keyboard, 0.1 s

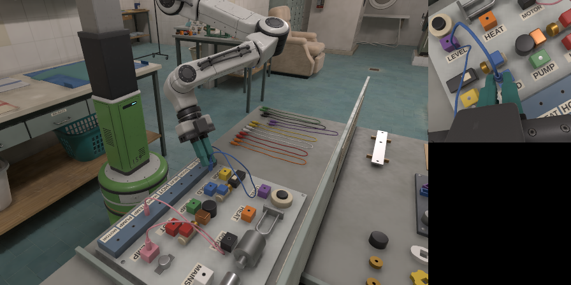R -20 422 622, 37 80 -47, -79 0 -62, 11. Base. Camera 535, 0 50 86, 100 1 0

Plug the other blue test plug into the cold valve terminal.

> f6 s2 x11
